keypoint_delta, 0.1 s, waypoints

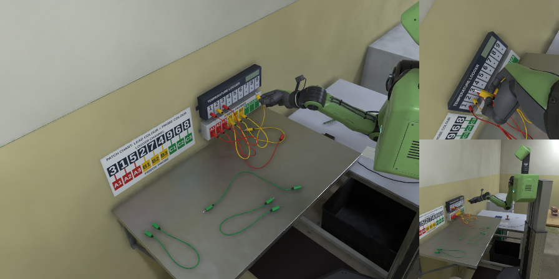R 119 781 1127, -98 21 -4, 4 35 93, 1, tips 18 35 106, 19 57 108, 6 45 63, -10 43 55. Base. Camera 1030, -5 65 76, 100 8 0

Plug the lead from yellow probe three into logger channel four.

R473512492515553530525558515t504521487i505480486m500500500r500500501 B500500501
